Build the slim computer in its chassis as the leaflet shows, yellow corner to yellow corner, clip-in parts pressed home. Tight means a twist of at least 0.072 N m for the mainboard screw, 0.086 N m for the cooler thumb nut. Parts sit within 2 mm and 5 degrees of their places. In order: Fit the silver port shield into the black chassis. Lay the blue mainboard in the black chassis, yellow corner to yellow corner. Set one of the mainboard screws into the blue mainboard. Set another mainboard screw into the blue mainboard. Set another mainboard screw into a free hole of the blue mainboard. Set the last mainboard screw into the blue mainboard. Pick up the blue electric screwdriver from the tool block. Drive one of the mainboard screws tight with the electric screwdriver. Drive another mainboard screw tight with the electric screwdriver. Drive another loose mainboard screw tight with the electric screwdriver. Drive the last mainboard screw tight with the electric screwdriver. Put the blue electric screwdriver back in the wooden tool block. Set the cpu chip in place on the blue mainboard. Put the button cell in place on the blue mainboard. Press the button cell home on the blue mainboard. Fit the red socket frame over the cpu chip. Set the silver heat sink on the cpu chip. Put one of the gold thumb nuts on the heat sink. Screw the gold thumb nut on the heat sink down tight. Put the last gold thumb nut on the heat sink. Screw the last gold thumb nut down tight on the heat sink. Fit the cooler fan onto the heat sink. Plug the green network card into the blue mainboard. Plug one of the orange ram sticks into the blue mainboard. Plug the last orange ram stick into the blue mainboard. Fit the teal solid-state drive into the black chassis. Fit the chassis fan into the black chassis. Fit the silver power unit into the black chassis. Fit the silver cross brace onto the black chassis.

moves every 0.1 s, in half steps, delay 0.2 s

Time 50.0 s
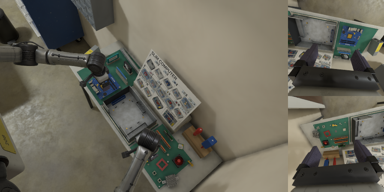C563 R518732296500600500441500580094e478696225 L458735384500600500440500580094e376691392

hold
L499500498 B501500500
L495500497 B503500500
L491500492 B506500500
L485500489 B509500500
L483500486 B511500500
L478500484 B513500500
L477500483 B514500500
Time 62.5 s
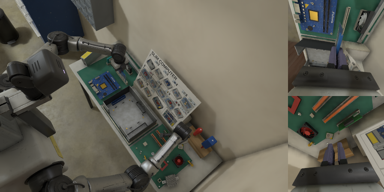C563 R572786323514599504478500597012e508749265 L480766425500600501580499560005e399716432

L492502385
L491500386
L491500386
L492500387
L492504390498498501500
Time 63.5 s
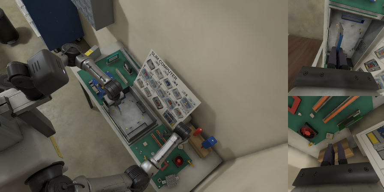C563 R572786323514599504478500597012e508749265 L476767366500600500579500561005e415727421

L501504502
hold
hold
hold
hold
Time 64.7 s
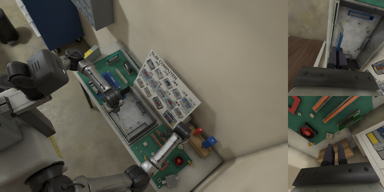C563 R572786323514599504478500597012e508749265 L474771358498600503580500560005e418730416

L499508498
L500508500
L503506497
L505502493
L502500493
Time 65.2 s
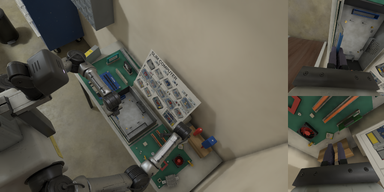C563 R572786323514599504478500597012e508749265 L473774356497600503580500560005e419732415

L499500496
L496500495
L496500495
L499500496
L502500496
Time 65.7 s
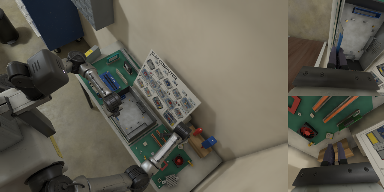C563 R572786323514599504478500597012e508749265 L474774355497600504580500560005e420732414

L505500496
hold
L503500500499500498500
L501502502496500495500
L500504503493500495500
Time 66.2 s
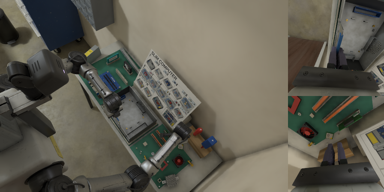C563 R572786323514599504478500597012e508749265 L474774354497600504580500560005e421732413

L500506503
L498506501497500497500
L498506501497500497500
L498504501
hold
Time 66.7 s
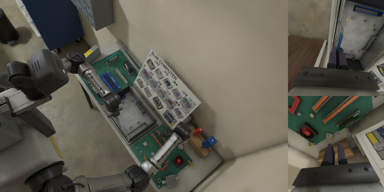C563 R572786323514599504478500597012e508749265 L474775355500600501580500560005e418733414

L500500500
hold
L498502501
L500516500
L500532500
L500540500
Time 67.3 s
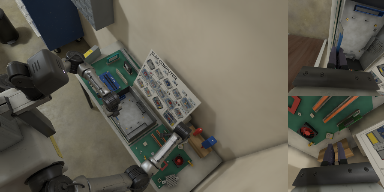C563 R572786323514599504478500597012e508749265 L474776355500600500580500560005e417734415

L500542500
L500540500
L500540500
L500540500
L500540500
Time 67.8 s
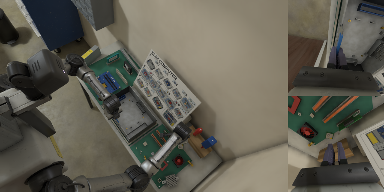C563 R572786323514599504478500597012e508749265 L474787355500600499580500560005e416738413

L500528500
L501516502
hold
hold
hold
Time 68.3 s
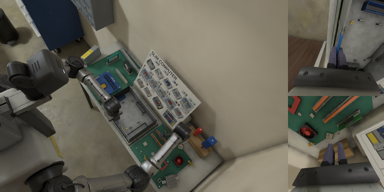C563 R572786323514599504478500597012e508749265 L474794355500600500580500560005e415741411

L500500500500500500500
hold
hold
hold
L500500500500500500510
L500500500500500500505
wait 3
L500488500
L500472500
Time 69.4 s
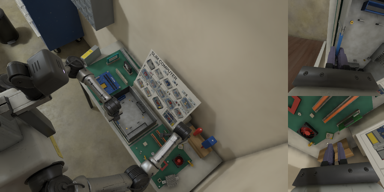C563 R572786323514599504478500597012e508749265 L474794355500600500580500560009e415741411

L501462502
L501464502
L500476500
hold
hold
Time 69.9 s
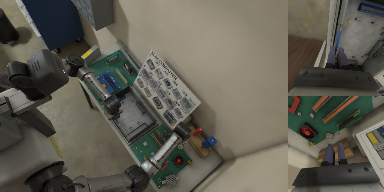C563 R572786323514599504478500597012e508749265 L474787355500600500580500560009e416739412

hold
R502500499
R502500490500502500500 B500500503
R504500480500504500500 B500500508
R503500470500506500500 B500500512
R504500462500506500500 B500500516
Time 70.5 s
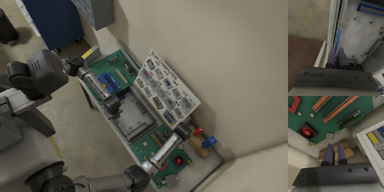C563 R573786323514599504478500597012e508749264 L474786355500600500580500561009e416738413

R507500454500508500500 B500500519
R509502450500508500500 B500500520
R509500450500508500500 B500500521
R508500448500508500500 B500500521
R508500451499508498500 B500500520
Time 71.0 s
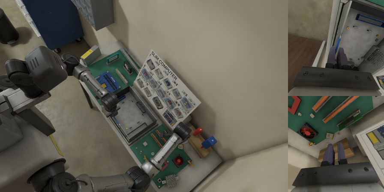C563 R572786323514599504478499598012e509751263 L470786360500600500576500565009e408738414

R506500458499508498500 B500500517
R505500466500506500500 B500500514
R506500476 B500500510
R504502486500502500500 B500500506
hold
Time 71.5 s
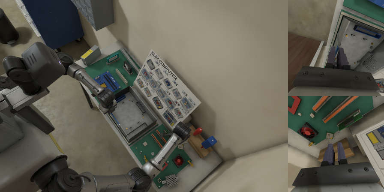C563 R572786323515599503478500598012e511753262 L465786364500600500572500570009e400738414

hold
R500498500
hold
hold
hold
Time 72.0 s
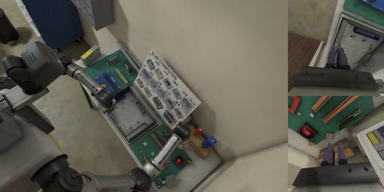C563 R572786323515599504478500598012e511753262 L464786365500600500571500571009e399738414

L491500521500484500540
L483500544500464500540
L473500569500446500540
L467500581500434500540
L467500590500428500500
L467500590500428500500
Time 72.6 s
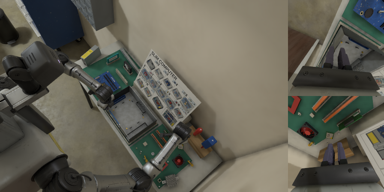C563 R572786323515599504478500598012e511753262 L461786373500600500553500585020e392738417

L467500590500428500500
L465502588500428500500
L465502588500428500500
L467502587501428502500
L467512584501432502500
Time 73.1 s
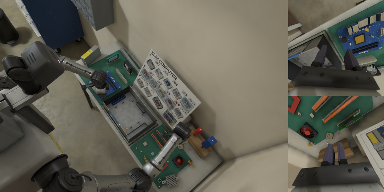C563 R572786323515599504478500598012e511753262 L453786394500600500497500600051e375737421

L472526575500440500500e463494503
L483540547502462499500
L493544517502486499500
L500532497
hold
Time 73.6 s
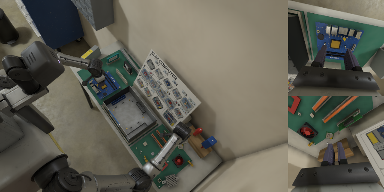C563 R572786323515599504478500598012e511753262 L445791416500600500440500580051e364736422

L501500502
hold
L500500500
hold
hold
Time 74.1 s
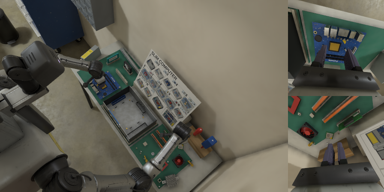C563 R572786323515599504478500598012e511753262 L445795416500600500439500579051e364738421

L505514506
L511528509
L515536511
L515536511500502500500
L512534508
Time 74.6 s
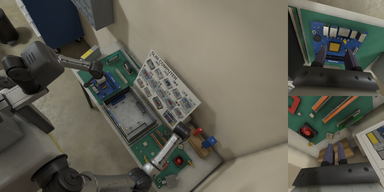C563 R572786323515599504478500598012e511753262 L446798417500600500439500579051e365739421

L508530506
L504526505
L503522503
L501520502
L500520500
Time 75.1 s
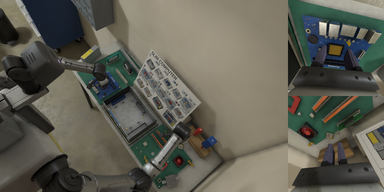C563 R572786323515599504478500598012e511753262 L449806419500600500440500580051e369742419

hold
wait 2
L500504500
L500500500
L502500499500498500500
hold
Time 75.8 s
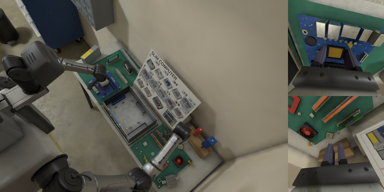C563 R572786323515599504478500598012e511753262 L449809419500600500440500580051e370743418

L502498499
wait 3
L500500500500500500460
L500500500500500500460
L500500500500500500460
hold
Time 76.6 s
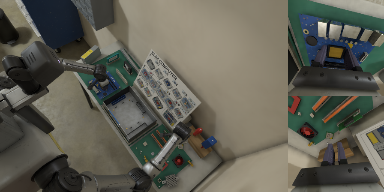C563 R572786323515599504478500598012e511753262 L449809419500600500439500579051e370743418

L500500500500500500460
L500500500500500500490
L500486500500500500490
L500462500500500500490
L503430500
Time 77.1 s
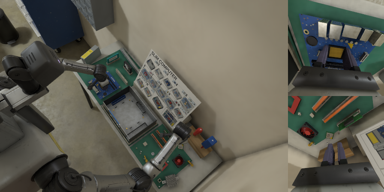C563 R572786323515599504478500598012e511753262 L449809419500600500439500579043e370743418

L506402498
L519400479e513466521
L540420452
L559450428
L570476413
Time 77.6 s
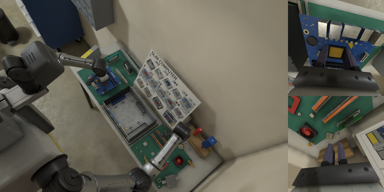C563 R572786323515599504478500598012e511753262 L451791417500600500439500579043e369737422

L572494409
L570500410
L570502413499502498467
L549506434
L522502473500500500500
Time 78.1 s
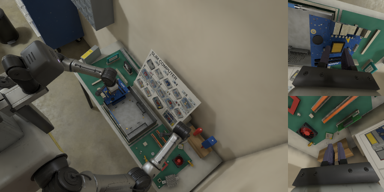C563 R572786324515599504478500598012e511753262 L469784395500600500439499579033e388740416

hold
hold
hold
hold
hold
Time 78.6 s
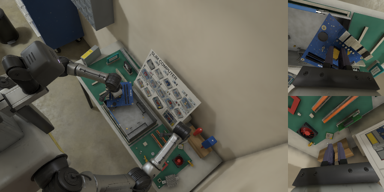C563 R572786323515599504478500598012e511753262 L474785389500600500440500580013e396742412

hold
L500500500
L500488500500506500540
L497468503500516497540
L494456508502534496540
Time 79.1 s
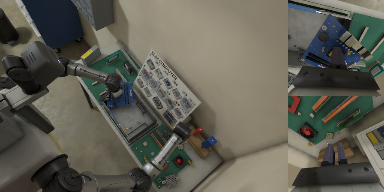C563 R572786323515599504478500598012e511753262 L474785389500600500440500580000e396742412

L492458512502556496540
L489468512500562494540
L491476511500556494533
L492484507502536496500
L498492501502516499500
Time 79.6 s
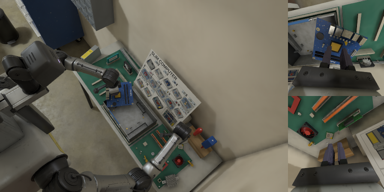C563 R573786323515599504478500598012e511753262 L472775391504600500476501597031e393736417

hold
hold
hold
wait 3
L510516502
L518534503
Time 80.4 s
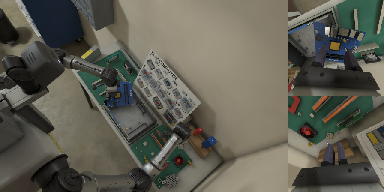C563 R572786323515599504478500598012e511753262 L471774392505600501487500599050e392734419

L523542502
L523542502
L518538503
L511532501
L506526500
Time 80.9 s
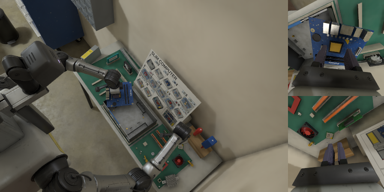C563 R572786323515599504478500598012e511753262 L475781392505600500487500599050e395737416

L501522502
L500516500
L500510500
hold
hold
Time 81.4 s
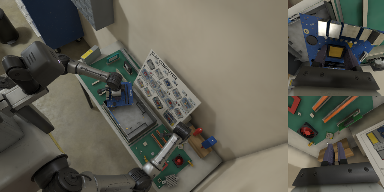C563 R572786323515599504478500598012e511753262 L477788393505600500487500599050e396740414

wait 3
L500502500500502500460
L500502500500502500460
L500502500500500500460
hold
L500502500499500498460
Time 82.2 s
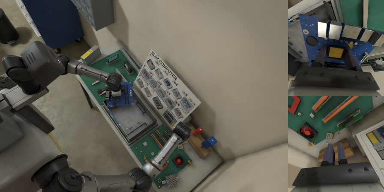C563 R572786323515599504478500598012e511753262 L477788392505600501488500599050e396740414

L500502500500500500490
L500498500500500500490
L500490500500500500490
L500478500
L501468502
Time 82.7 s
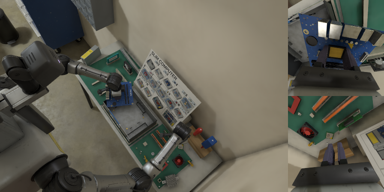C563 R572786323515599504478500598012e511753262 L477788392505600501487500599043e396740414

L501472502
L500482500
hold
hold
hold
